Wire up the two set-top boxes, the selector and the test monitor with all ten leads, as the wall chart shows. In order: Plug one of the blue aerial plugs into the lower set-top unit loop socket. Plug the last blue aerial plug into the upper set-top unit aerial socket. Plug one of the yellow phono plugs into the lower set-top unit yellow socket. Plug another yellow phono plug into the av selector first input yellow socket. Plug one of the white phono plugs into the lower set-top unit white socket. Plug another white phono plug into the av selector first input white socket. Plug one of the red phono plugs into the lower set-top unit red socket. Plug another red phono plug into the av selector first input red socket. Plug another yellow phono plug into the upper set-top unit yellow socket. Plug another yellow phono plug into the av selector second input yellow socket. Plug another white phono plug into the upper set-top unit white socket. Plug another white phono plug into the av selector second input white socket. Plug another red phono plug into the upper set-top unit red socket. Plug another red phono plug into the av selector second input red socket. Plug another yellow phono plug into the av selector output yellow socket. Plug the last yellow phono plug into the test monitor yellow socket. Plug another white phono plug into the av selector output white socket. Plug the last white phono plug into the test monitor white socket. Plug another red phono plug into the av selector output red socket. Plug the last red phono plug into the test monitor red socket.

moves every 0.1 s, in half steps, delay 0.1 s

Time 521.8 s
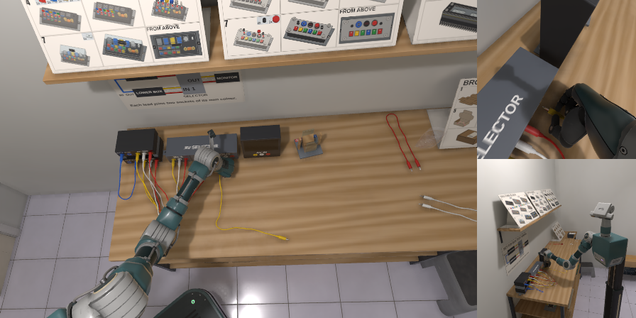C565 R450813387458588522591542503001t518535607i518556608m506545562r490543556l478542551e406763302

R498498510
R498498507
R500498506
R500498506
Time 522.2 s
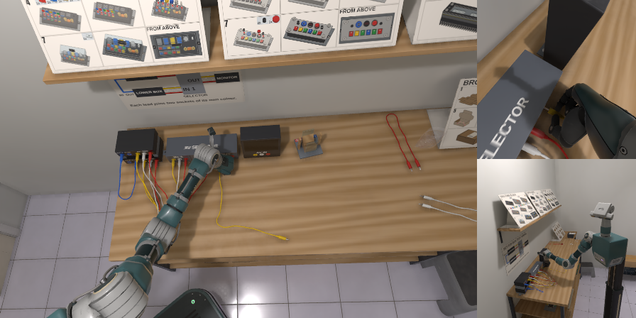C565 R450813389458588522591542503001t518535607i518556608m506545562r490543556l478542551e407762304

R500496506
R500496506
Rt501507497i501493496
Rt502508496i502492495
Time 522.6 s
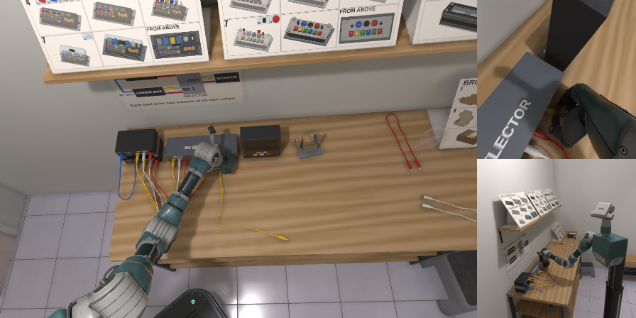C565 R450813390458588522591542503001t517535606i518556609m506545562r490543556l478542551e407761305

Rt502509496i502491494
Rt503512494i503488492m500500501
R494498505t504519489i504482487r500500501
R492496512t504521486i505480484
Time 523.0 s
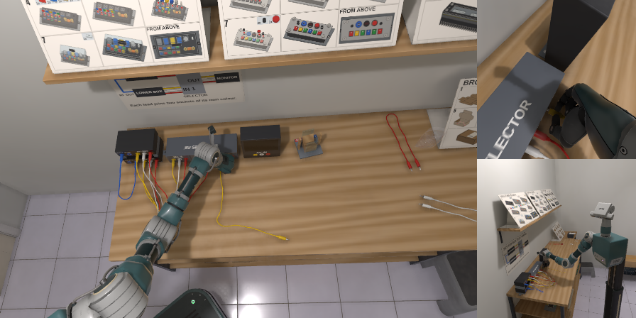C565 R450813390458588522591542503001t517535606i518556608m506545563r490543556l478542551e407761305

R493496517t504522486i505479484
R495496518r500500499
R496494520
R498494518
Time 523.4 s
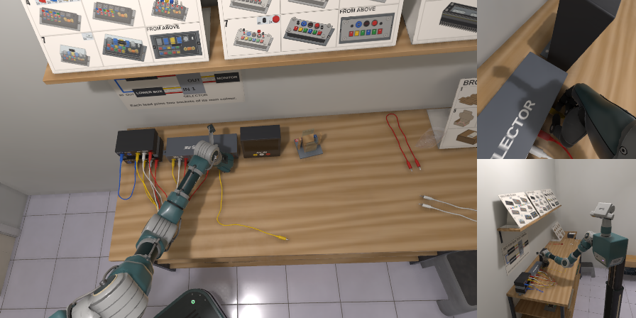C565 R449813392458588521591542502000t516536606i518556609m506545563r490543556l478542551e408760307

hold
R497494511
hold
hold
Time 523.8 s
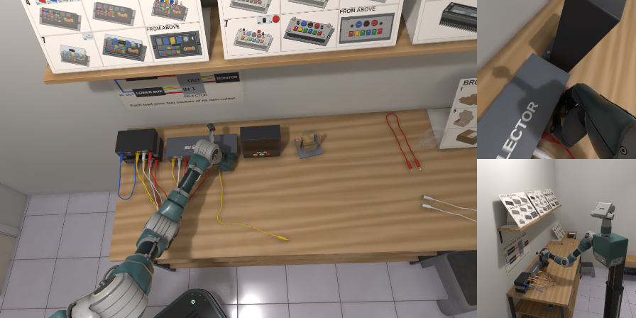C565 R449814393458588521591542502000t516536606i518556609m506545563r490543556l478542551e408759307

R499496501t503511495i503488493
R500498492500500500500t500500499i500499500
R499498490t500499500i500501500
Rt500498500i500502500
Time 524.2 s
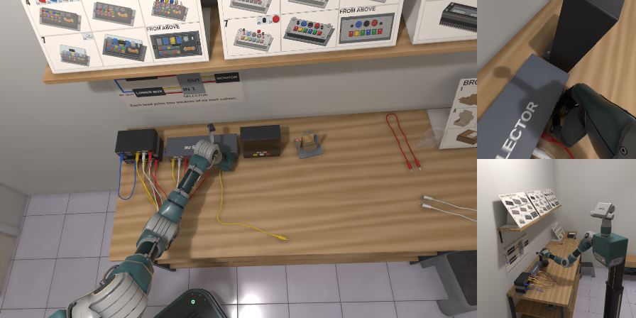C565 R450813393458588522591542502001t516535606i518557609m506545563r490543556l478542551e408760306

Rt500498500i500502499
Rt500497501i500502500
Rt500494500i499508499m500499504r500499504l501498502
Rt501496500i499508499m500500506l500499503
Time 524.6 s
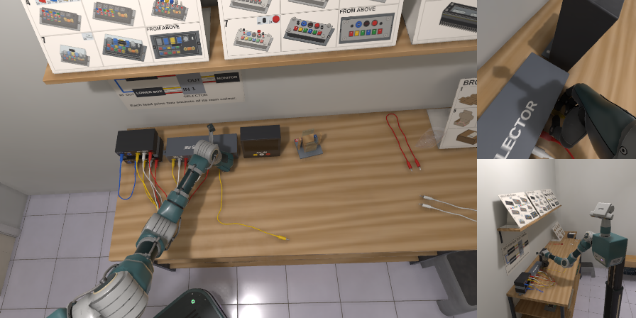C565 R449814392458588521591542502005t516533607i518560609m506545563r490543556l478542551e408760306

R503492495i499505499m500500506r500498507l500498506
R508482490i500501500m500500506
R512472481i500499500m500499505r500501503l500500502
R513464470503500500500m500500502r500500502l501500502
